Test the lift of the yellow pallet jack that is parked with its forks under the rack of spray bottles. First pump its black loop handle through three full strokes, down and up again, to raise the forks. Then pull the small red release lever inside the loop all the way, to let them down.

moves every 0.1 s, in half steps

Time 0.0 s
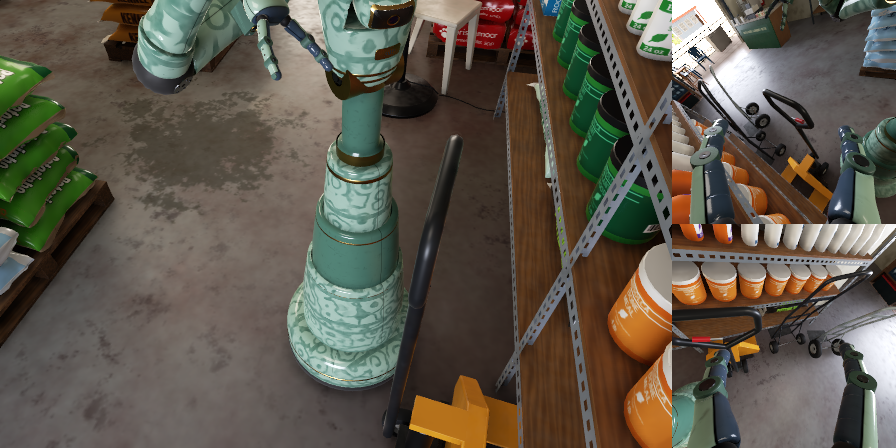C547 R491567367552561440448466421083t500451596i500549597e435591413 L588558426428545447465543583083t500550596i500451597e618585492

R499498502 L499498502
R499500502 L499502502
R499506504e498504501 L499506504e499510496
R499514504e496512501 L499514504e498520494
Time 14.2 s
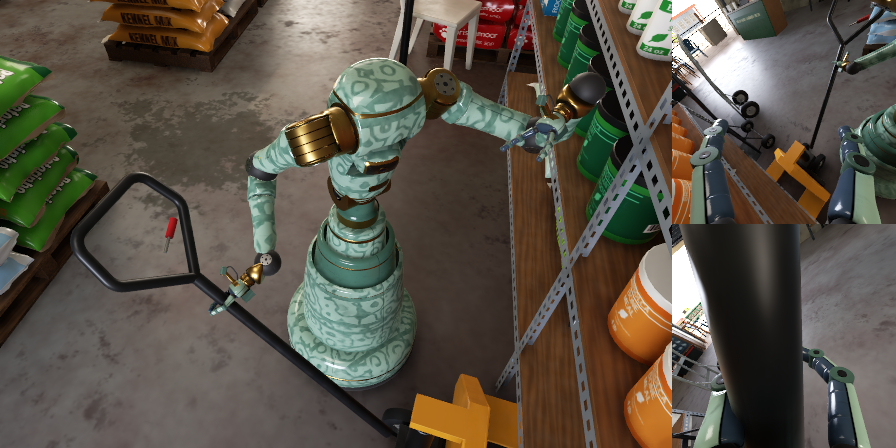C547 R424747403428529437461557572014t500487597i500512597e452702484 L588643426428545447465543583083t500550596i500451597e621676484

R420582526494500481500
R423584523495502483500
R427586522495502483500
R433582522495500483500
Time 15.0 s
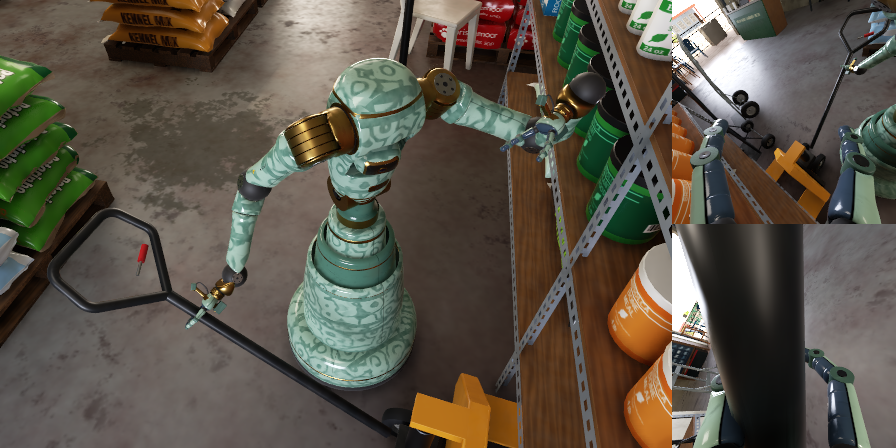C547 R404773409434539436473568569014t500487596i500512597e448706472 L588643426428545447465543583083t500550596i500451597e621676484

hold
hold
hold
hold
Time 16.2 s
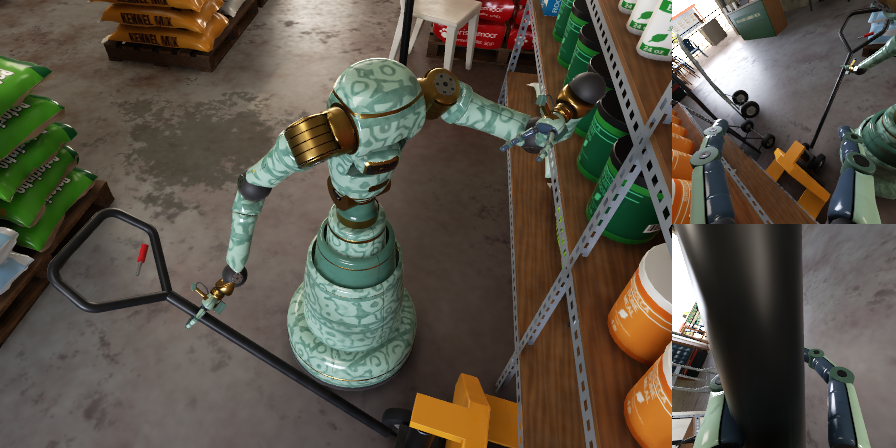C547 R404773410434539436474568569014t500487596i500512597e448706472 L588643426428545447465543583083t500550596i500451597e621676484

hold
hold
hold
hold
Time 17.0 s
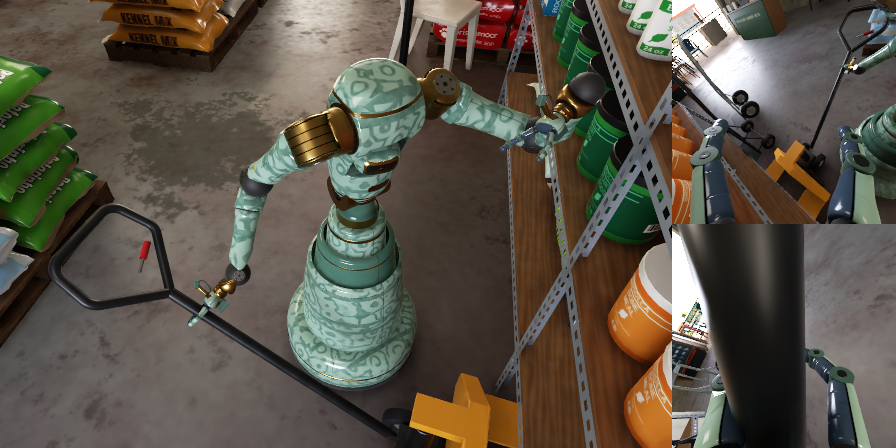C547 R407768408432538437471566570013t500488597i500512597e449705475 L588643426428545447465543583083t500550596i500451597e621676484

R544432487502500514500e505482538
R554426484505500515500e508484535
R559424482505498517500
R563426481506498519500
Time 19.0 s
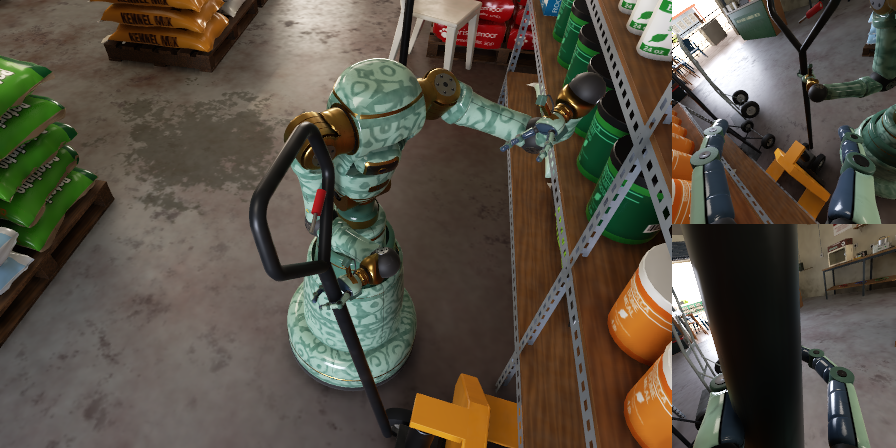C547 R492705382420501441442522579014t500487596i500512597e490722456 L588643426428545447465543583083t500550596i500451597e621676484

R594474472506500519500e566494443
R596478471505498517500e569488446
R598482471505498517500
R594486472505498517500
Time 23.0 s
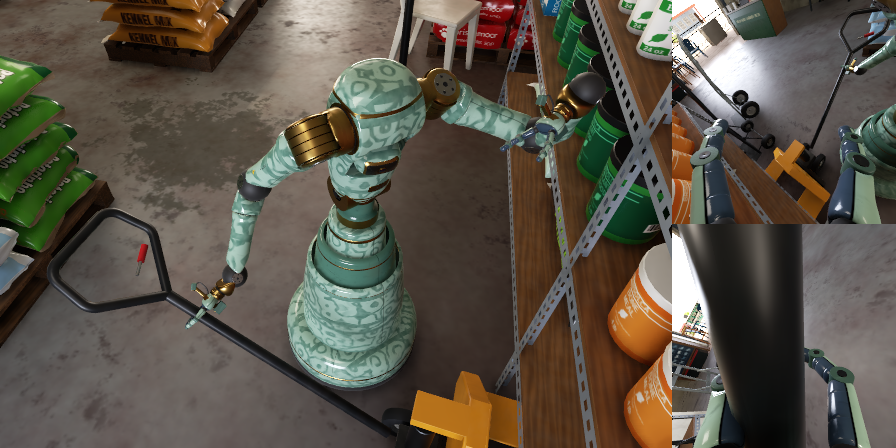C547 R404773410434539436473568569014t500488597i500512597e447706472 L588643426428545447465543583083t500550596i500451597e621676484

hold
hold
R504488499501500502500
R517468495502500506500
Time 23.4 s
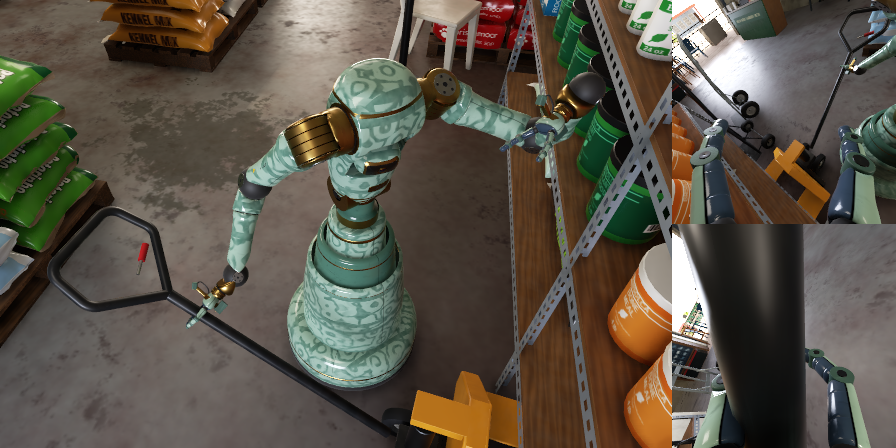C547 R405770409433538436473567569013t500488596i500512597e448706473 L588643426428545447465543583083t500550596i500451597e621676484

R533446490503498512500
R544432487505498515500e510484539
R554426484505500515500e508484535
R559424482505500517500e510490528
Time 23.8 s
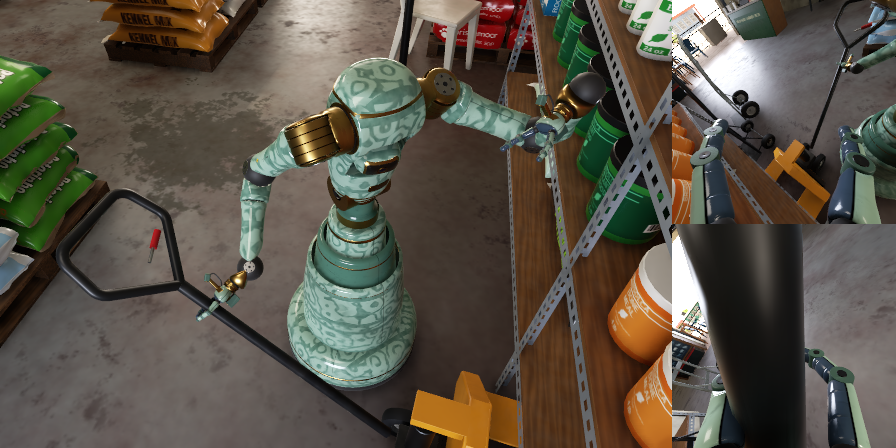C547 R417755405430533437466561571013t500488596i500512597e450703481 L588643426428545447465543583083t500550596i500451597e621676484

R563424481506500519500e513496521
R565428481505500517500t500502499
R567430480505500517500
R569432479504500520500
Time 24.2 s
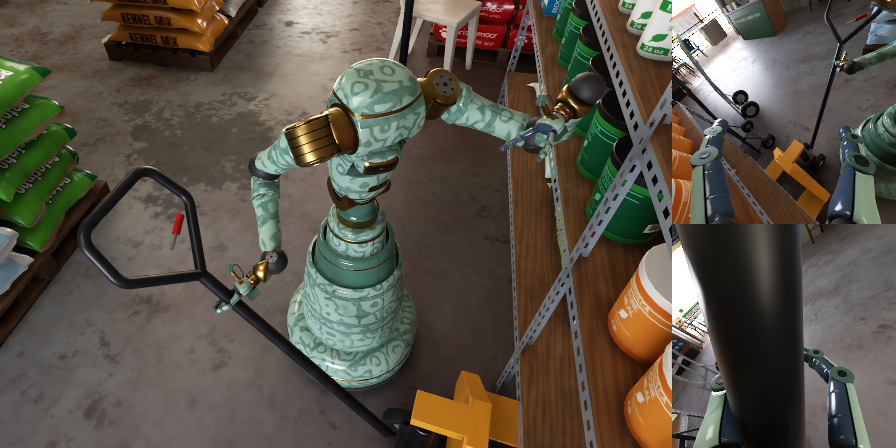C547 R432739401425527439458553574013t500488596i500512597e453703484 L588643426428545447465543583083t500550596i500451597e621676484

R573434478504500520500t500501500
R575438478505498517500
R577440477505498517500
R579444477506500519500
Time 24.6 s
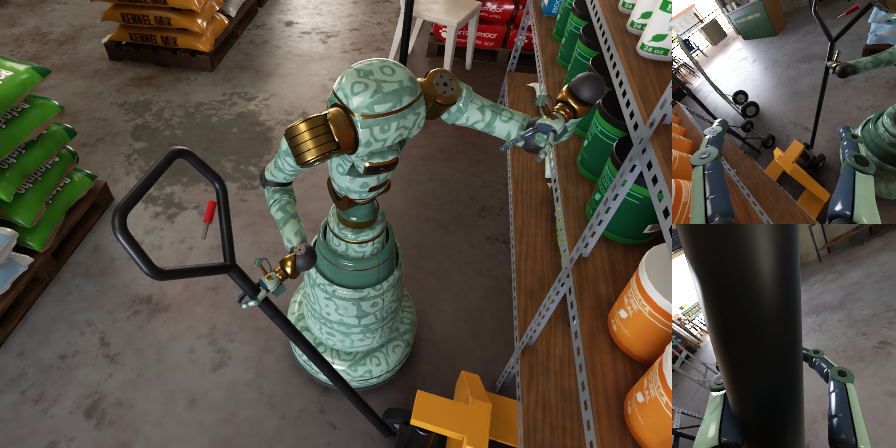C547 R447727396423520439452545576014t500487596i500512597e460709481 L588643426428545447465543583083t500550596i500451597e621676484

R582446475506500519500e539538457
R584448475505498517500
R584452475505498517500
R586456474504500520500
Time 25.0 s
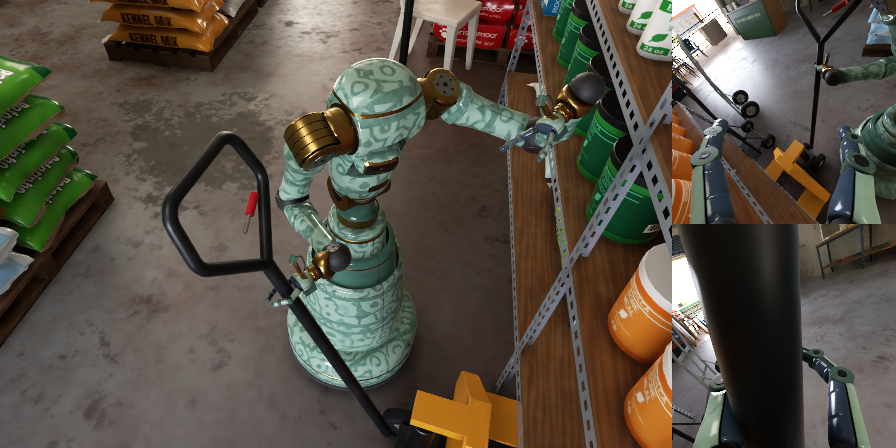C547 R468714389420511440447534578014t500487596i500512597e471717471 L588643426428545447465543583083t500550596i500451597e621676484

R590458473504500520500
R592460473505498517500
R592464473505498517500
R592468473506498519500
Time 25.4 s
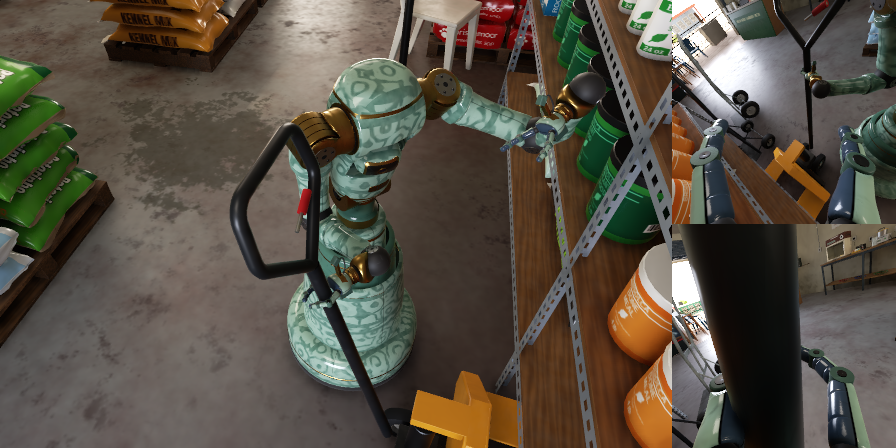C547 R489705383419503441443523579014t500487596i500512597e486722459 L588643426428545447465543583083t500550596i500451597e621676484

R594472472506498519500t500503500
R596474471506498519500e563496439
R596478471505498517500e558490435
R595482470505500517500e562484442
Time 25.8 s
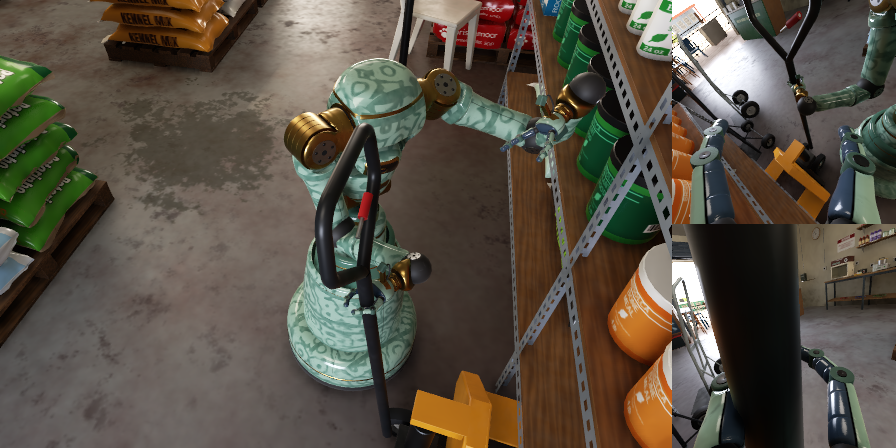C547 R508701377420496441441513579013t500488596i500512597e501721447 L588643426428545447465543583083t500550596i500451597e621676484

R594486472505498517500e566476449
R588488474505498517500
R569492479504498513500t500501500
R544494487502498508500
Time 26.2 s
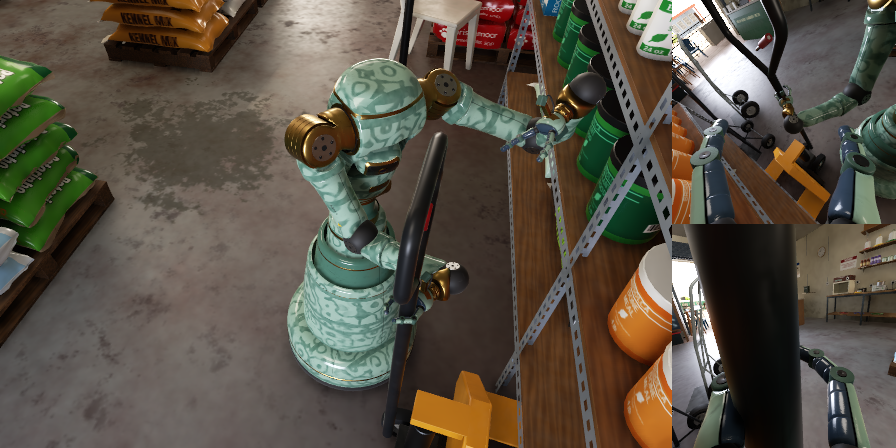C547 R528698370421488440440503580014t500488597i500512597e514716437 L588644426428545447465543583083t500550596i500451597e621676484

R504498501
R466500512499498496500t500502499
R432504522497498488500
R412508528495500485500t500503499
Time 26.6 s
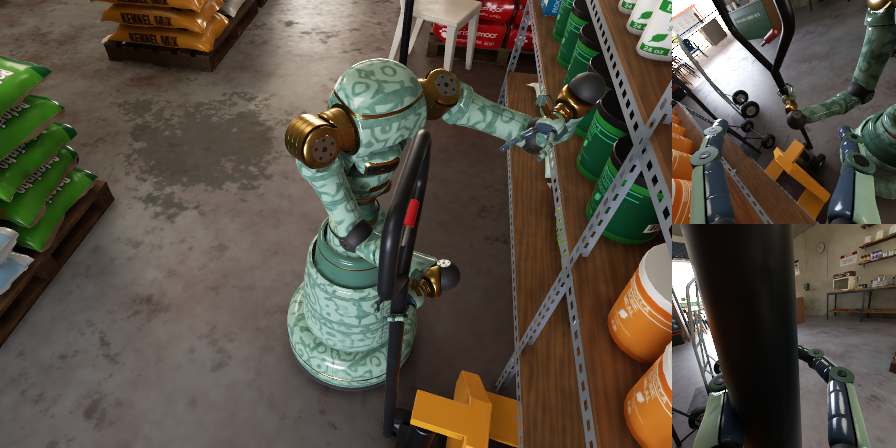C547 R520699373420491440440507580014t500487596i500512597e511717440 L588643426428545447465543583083t500550596i500451597e621676484

R401512532495500483500
R395516533495498483500t500503500e425522543
R393520534495498483500e419518545
R395522533495500483500e423510548
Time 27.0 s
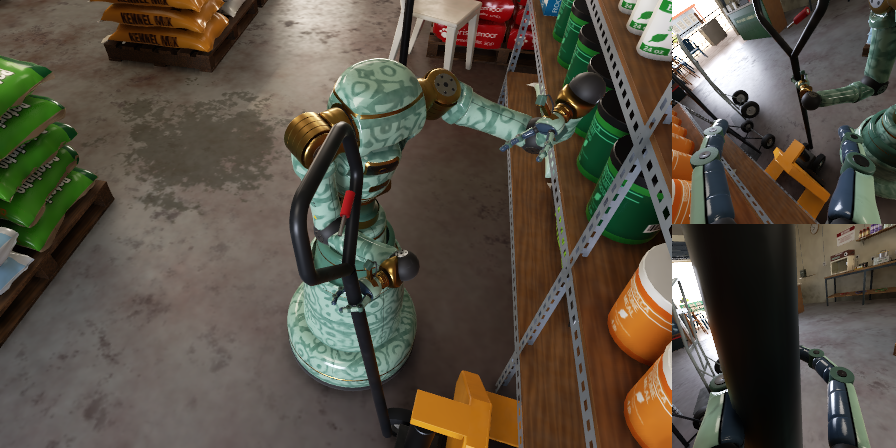C547 R499703380420499440441518579014t500487596i500512597e496722449 L588643426428545447465543583083t500550596i500451597e621676484

R397526533495500483500t500503500
R397530533493500483500
R397536533492500481500
R397538533494500481500
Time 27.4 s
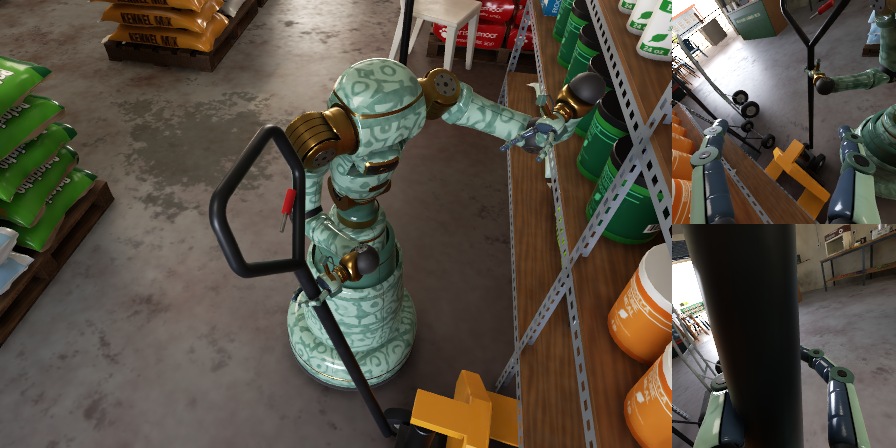C547 R478710386420507440444529578014t500487597i500512597e480721461 L588643426428545447465543583083t500550596i500451597e621676484

R399542532495500483500t500503499
R401546532495500483500
R403548531494500481500t500503499
R404552529494500481500
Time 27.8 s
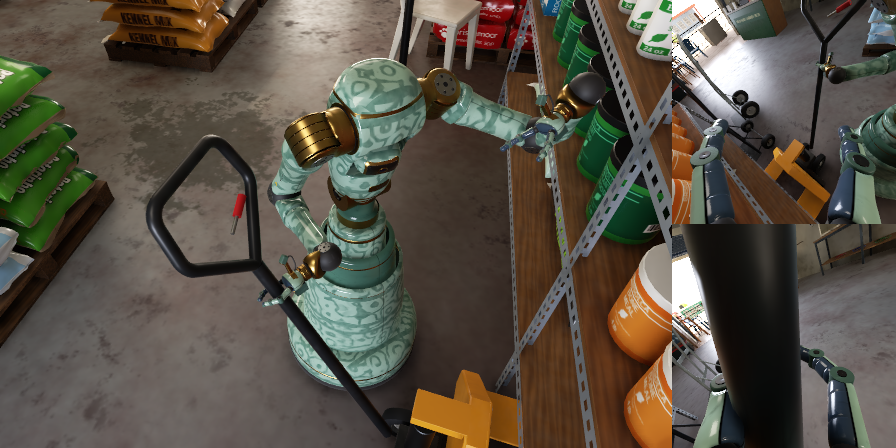C547 R459719393421515440449539577013t500488596i500512597e465715474 L588643426428545447465543583083t500550596i500451597e621676484

R406556528495500483500e441456541
R407560530495500483500
R408564527495500483500
R410566527494500481500
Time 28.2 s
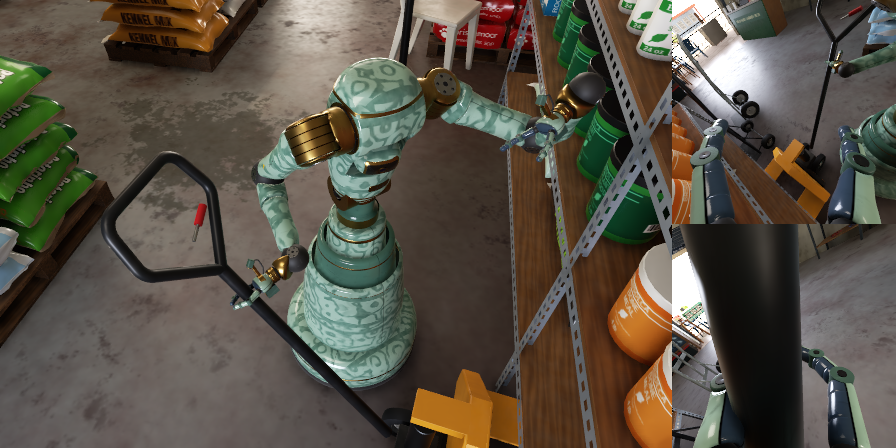C547 R440732398424522439454548575013t500488596i500512597e455706481 L588643426428545447465543583083t500550596i500451597e621676484

R412570528494500481500t500502500
R412572528495500483500
R416576525495500483500
R418578525494500481500
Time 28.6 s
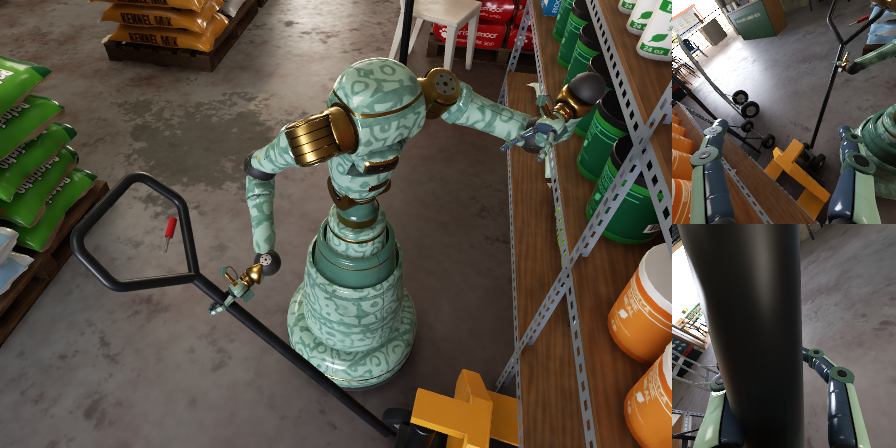C547 R424747403428529438461557572014t500488596i500512597e450701484 L588643426428545447465543583083t500550596i500451597e621676484

R422582525494500481500e482500482
R424584525495500483500e486508473
R428584524495500483500e490514465
R433582522495502483500e491518457
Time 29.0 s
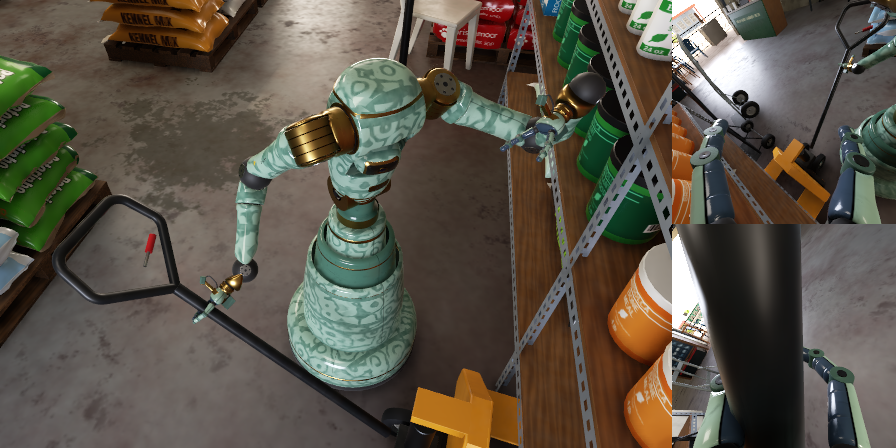C547 R410764408432536436469565570014t500488596i500512597e448703479 L588643426428545447465543583083t500550596i500451597e621676484

R447570518496502487500
R460552512497500490500
R477530507
R488512503499500496500
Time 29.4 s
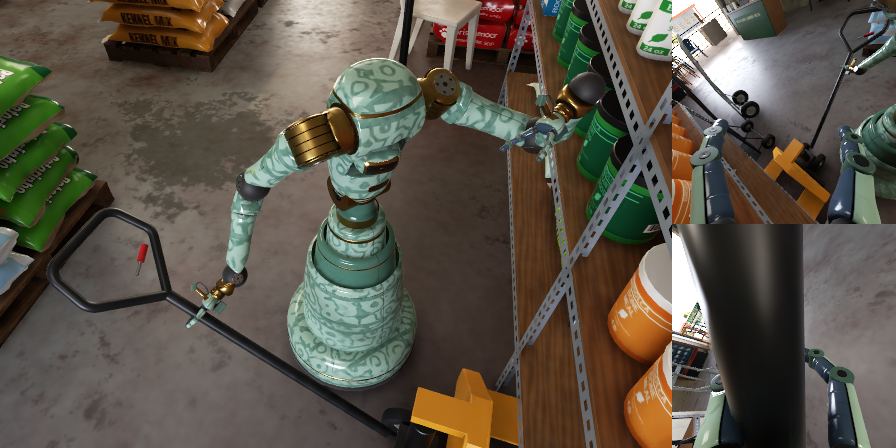C547 R404773410434539436473568569013t500488596i500512597e447705471 L588643426428545447465543583083t500550596i500451597e621676484

Rt500502500
R492504502500500500500
hold
hold
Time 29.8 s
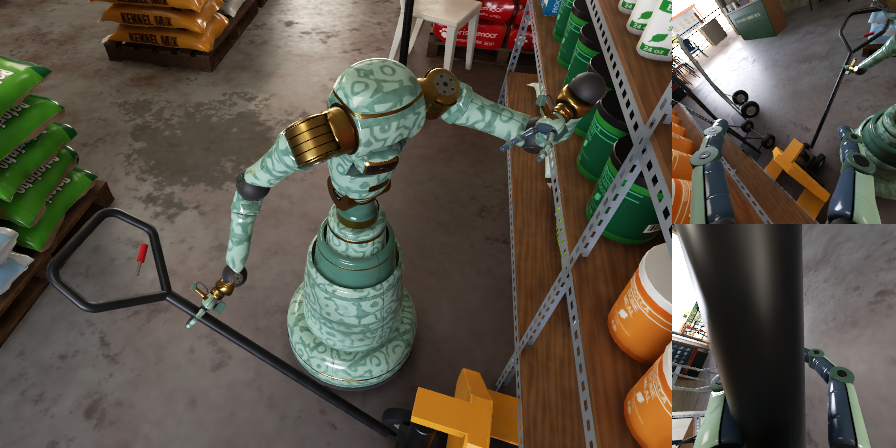C547 R404773410434539436473568569014t500487596i500512597e447705471 L588643426428545447465543583083t500550596i500451597e621676484

R504488499501500504500
R517468495502500508500
R535446490503500512500
R546432486504500513500
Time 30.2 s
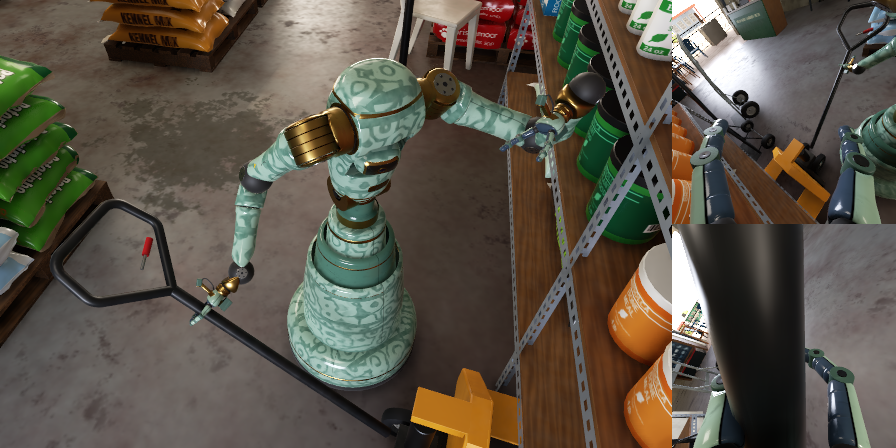C547 R410764408431536437469564570014t500488596i500512597e448704477 L588643426428545447465543583083t500550596i500451597e621676484

R556424483505500517500e506484536
R561422482506500519500
R565424481505500517500
R567426480505500517500
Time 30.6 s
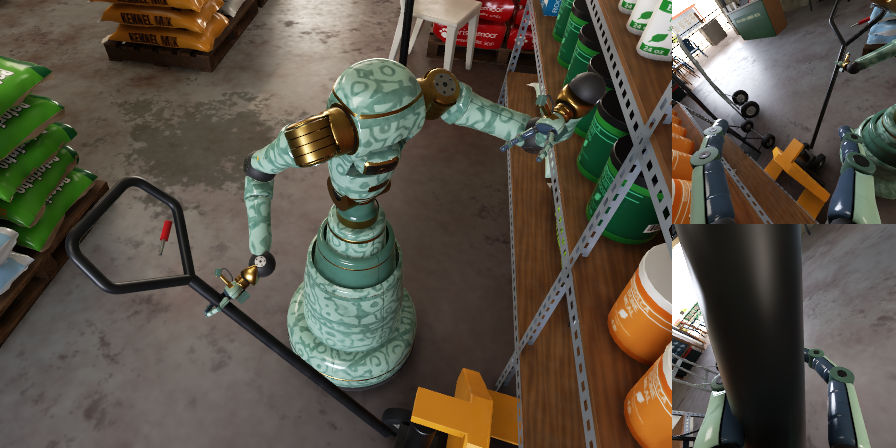C547 R425746403427530438462557573014t500488596i500512597e450702483 L588643426428545447465543583083t500550596i500451597e621676484

R569428479506498519500
R571432479504500520500
R573434478504500520500
R577436477506500519500e525528478
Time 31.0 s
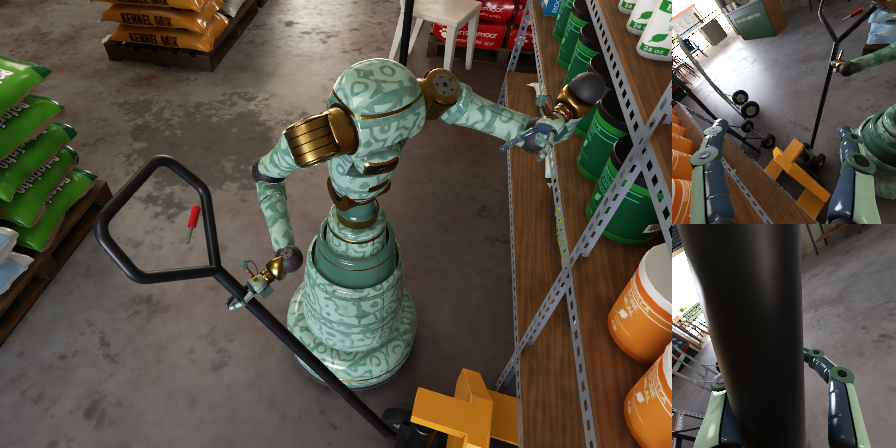C547 R439733398424523439455549575014t500488596i500512597e455705483 L588643426428545447465543583083t500550596i500451597e621676484

R579440477506500519500
R581442476506498519500
R584446475505498517500
R586448474505498517500
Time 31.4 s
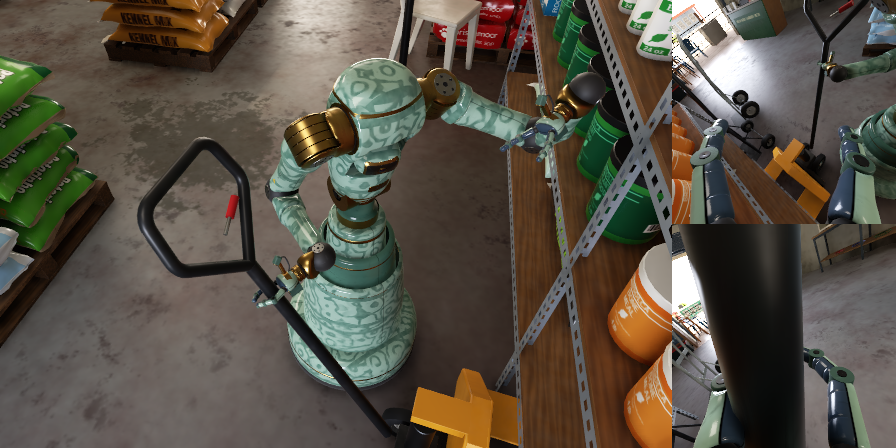C547 R460718392421515440449538577014t500488596i500512597e464713475 L588643426428545447465543583083t500550596i500451597e621676484

R588452474506500519500
R590456473504500520500
R592458473504498520500
R592462473506498519500
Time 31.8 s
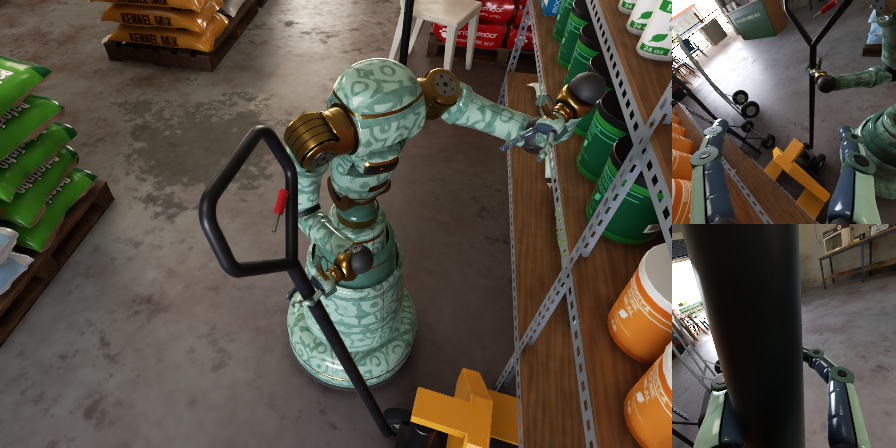C547 R480709385420506441444527578014t500488596i500512597e478721463 L588643426428545447465543583083t500550596i500451597e621676484

R594466472506498519500e570514440
R596468471505498517500t500496500i500506500e570506440
R596472471505498517500t500483499i500516500
R596474471506498519500t500481499
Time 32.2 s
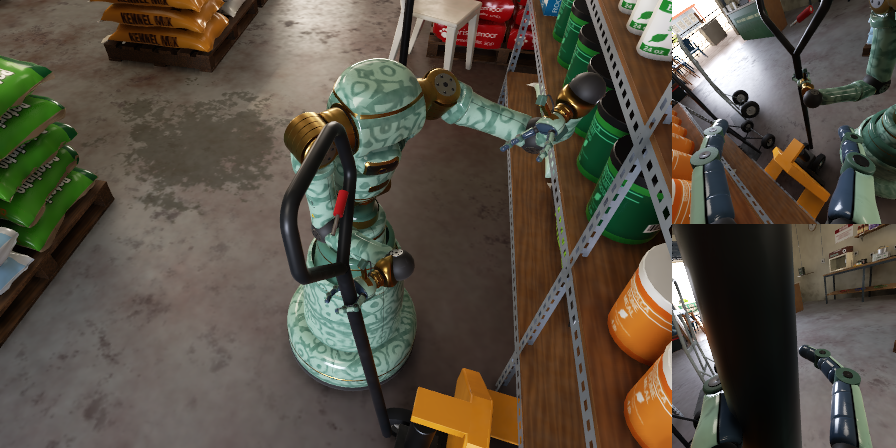C547 R502702379420498441441517579032t500477596i500520597e494722451 L588643426428545447465543583083t500550596i500451597e621676484

R598478471506498519500t500483498
R597482469506500519500t500490499
R595486468505500517500t500496499
R588490472505498515500
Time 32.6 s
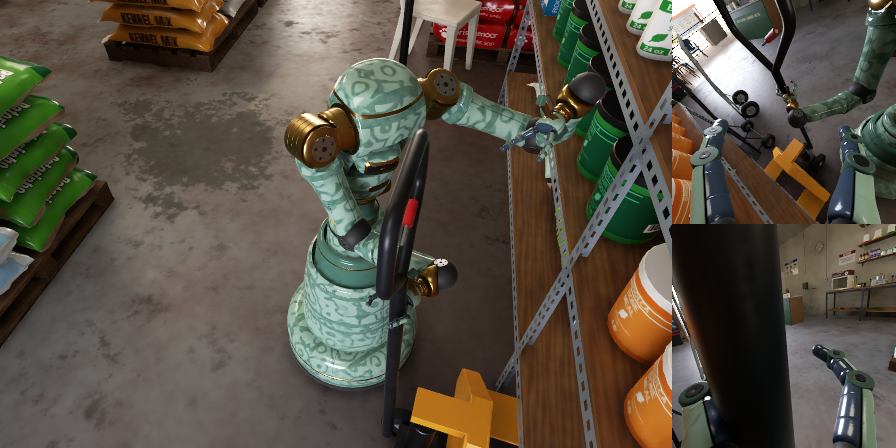C547 R523698372420490441440505580053t500464595i500528597e510718441 L588643426428545447465543583083t500550596i500451597e621676484

R570494477504498513500t500503501
R547496484503498510500t500505501
R522496491t500506502
R508498498t500505501
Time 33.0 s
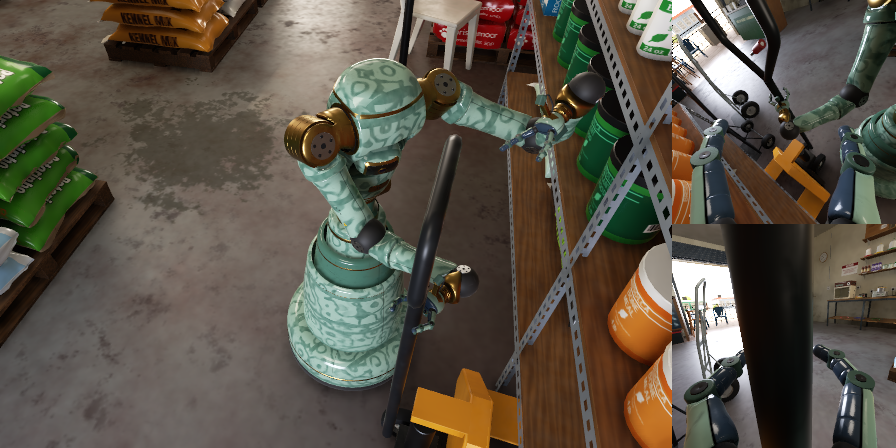C547 R532698369421486440439500579049t500468596i500528597e518713435 L588643426428545447465543583083t500550596i500451597e621676484

R500500500500500500500
hold
Rt500501500
hold
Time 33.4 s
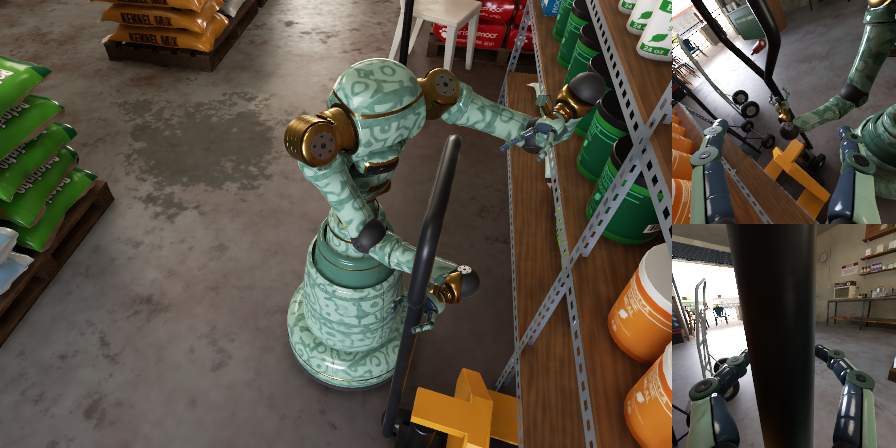C547 R533698369421486440439500579046t500471596i500528597e518713435 L588643426428545447465543583083t500550596i500451597e621676484

hold
hold
hold
hold
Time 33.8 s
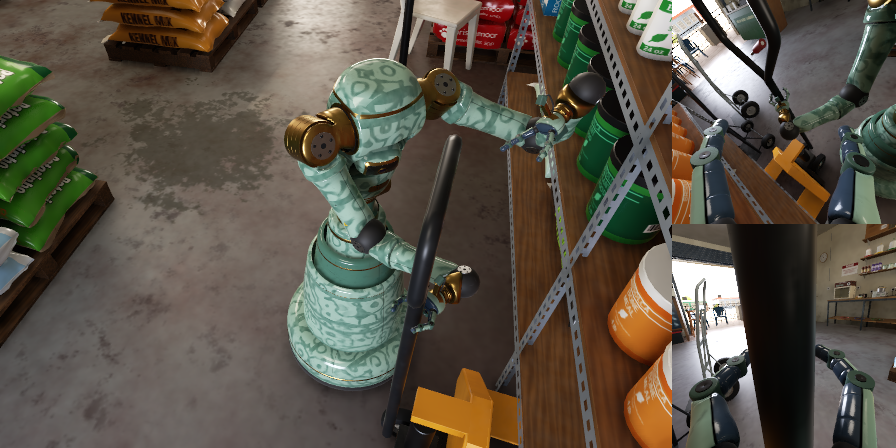C547 R533698369421486440439500579046t500471596i500528597e518713435 L588643426428545447465543583083t500550596i500451597e621676484

hold
hold
hold
hold
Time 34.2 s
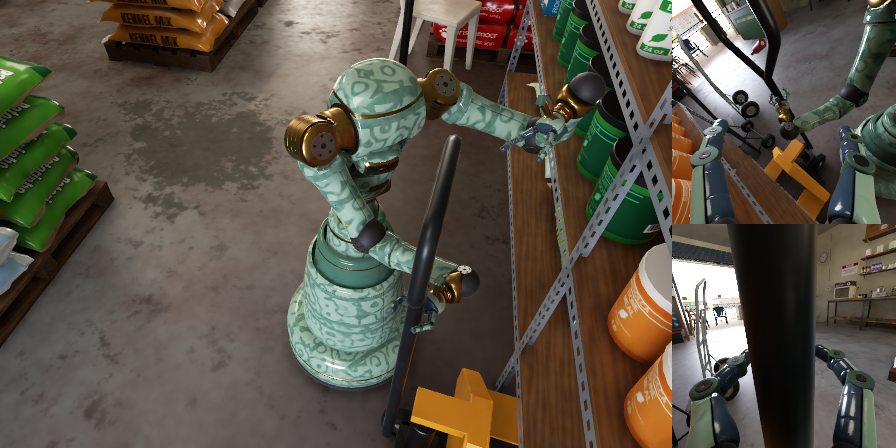C547 R533698369421486440439500579046t500471596i500528597e518713435 L588643426428545447465543583083t500550596i500451597e621676484

hold
R498498501
hold
hold
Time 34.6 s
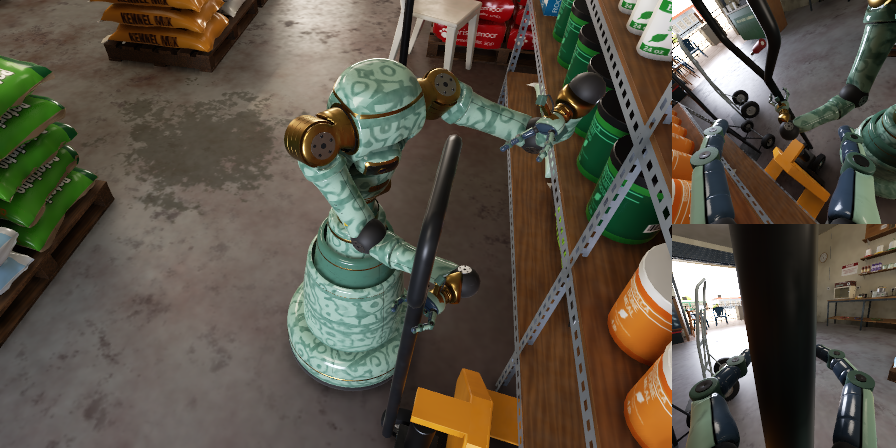C547 R533698369421486440439500579046t500471596i500528597e518713435 L588643426428545447465543583083t500550596i500451597e621676484

hold
hold
hold
hold
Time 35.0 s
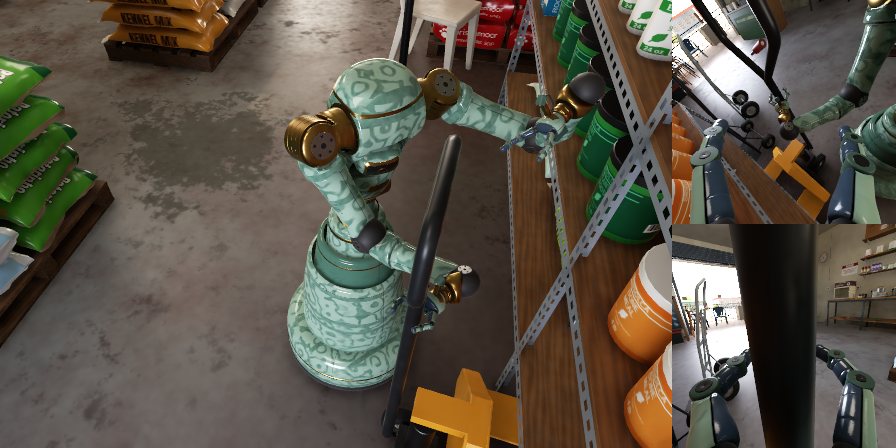C547 R533698369421486440439500579046t500471596i500528597e518713435 L588643426428545447465543583083t500550596i500451597e621676484

hold
hold
hold
hold
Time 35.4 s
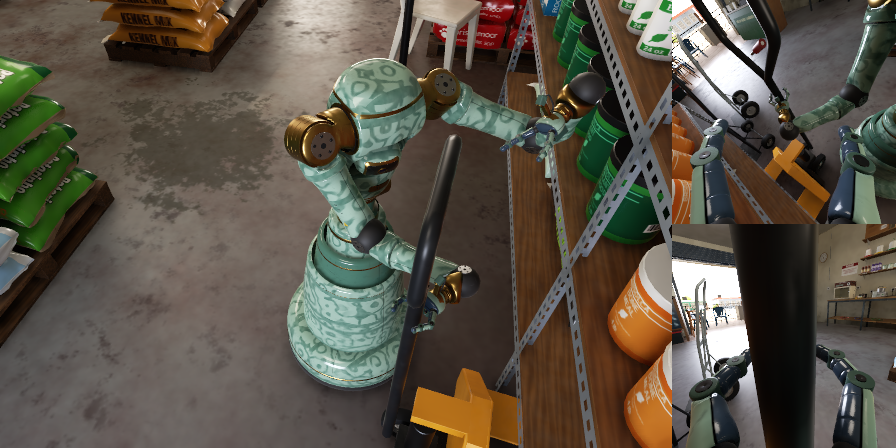C547 R533698369421486440439500579046t500471596i500528597e518713435 L588643426428545447465543583083t500550596i500451597e621676484

hold
hold
hold
hold
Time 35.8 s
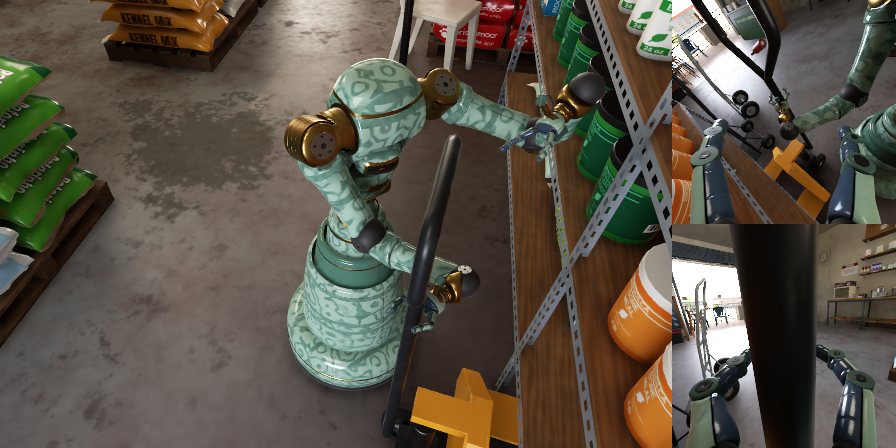C547 R533698369421486440439500579046t500471596i500528597e518713435 L588643426428545447465543583083t500550596i500451597e621676484

hold
hold
hold
hold
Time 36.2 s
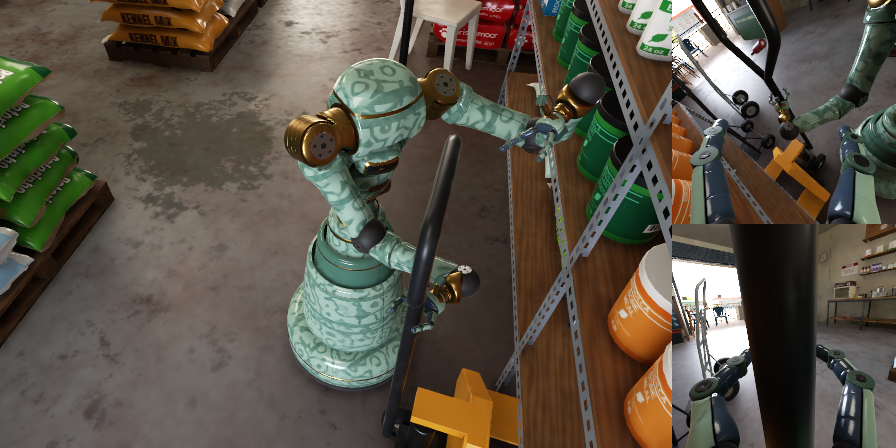C547 R533698369421486440439500579046t500471596i500528597e518713435 L588643426428545447465543583083t500550596i500451597e621676484

hold
hold
hold
R504500507500498500500t500491500i500510500 L489504484504502507500
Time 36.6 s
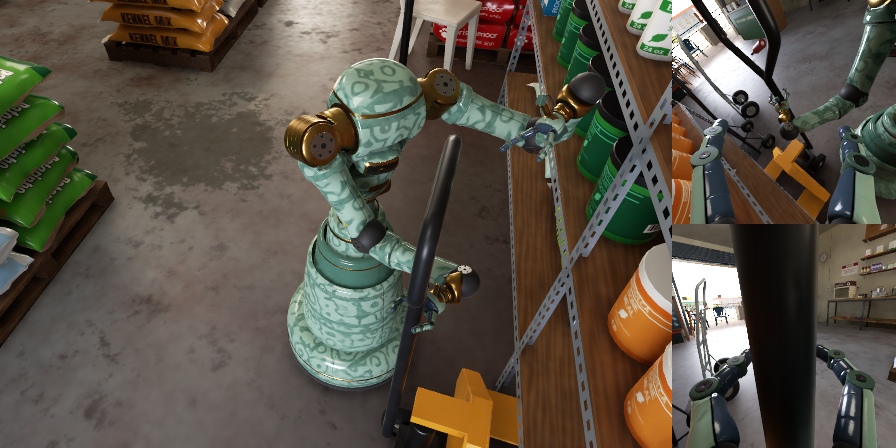C547 R533698369421486440439500579046t500471596i500528597e518713435 L588644426428545447465542584083t500550596i500451597e621676484

R510504514500494500500t500481500i500521500 L481508466510504514500
R516508518500492500500t500482501i500520500 L471514446517506522500
R519512523500490500500t500489500e498504509 L463518432523508527500
R523518529500486500500t500495499e490506507 L461522424524508531500
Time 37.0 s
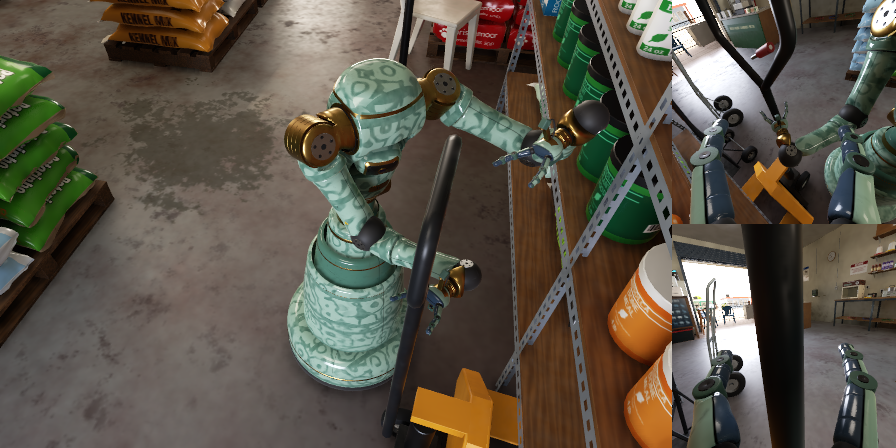C547 R537700373425486436435500576083t500452597i500548597e518714438 L583647415419539456464526589083t500550596i500451597e617678475

R522524531500484500500e485508506 L458522423524508531500
R520528532499486498500e485508505 L456522423524508531500
R520530532500486500500e488508510 L456522423524508531500
R517528528500486500500e490508507 L455520426524506531500
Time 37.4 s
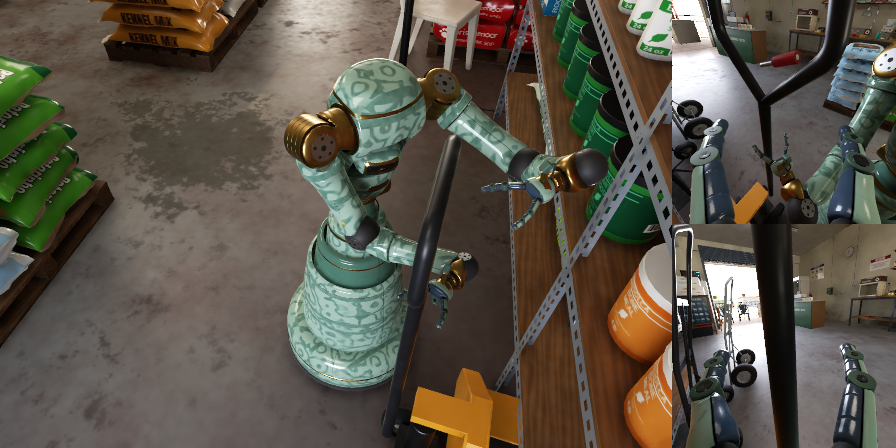C547 R543707380434486426426500567083t500450596i500549597e515716440 L573652396408523468467498594083t500550596i500451597e609681461

R514524525500486500500e488506502 L454520428524506531500
R510518520500490500500e492504500 L450520431524508531500
R508512514500492500500e499500502 L450520436523508529500
R505506509 L449520442523508527500
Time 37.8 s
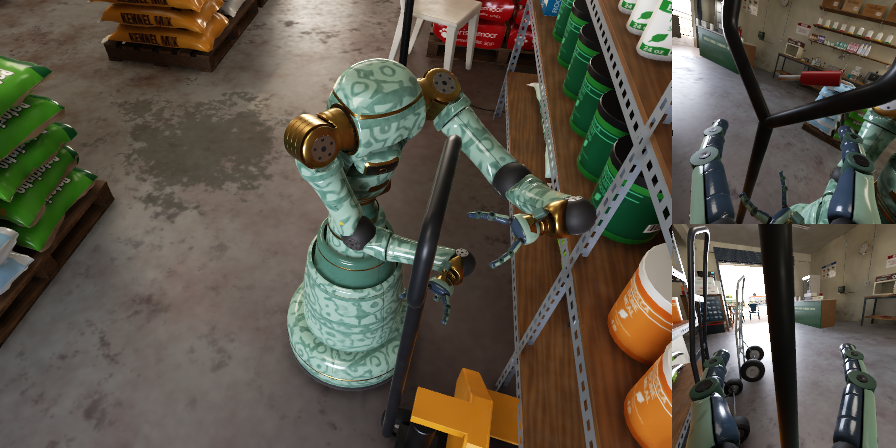C547 R545711383440486422421500561083t500450596i500549597e513717441 L562657381403507477476474593083t500550596i500451597e599682449

L449518448519506523500
L457512461510502514500
L467508472
L481504487
